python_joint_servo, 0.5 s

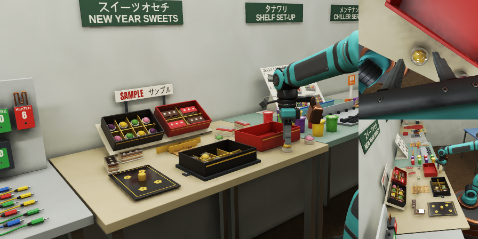R joints 1 -20 125 0 75 113, 442 -4 890, 0 0 -100, 92 -40 0, 55. Camera -618 602 1246, 96 -18 -22, -20 -98 -7
arm.servo_j([0.011, -0.349, 2.185, 0.000, 1.306, 1.968])
arm.gripper.move(0.055)

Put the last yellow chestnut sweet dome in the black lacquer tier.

arm.servo_j([0.018, -0.343, 2.212, 0.000, 1.272, 1.961])
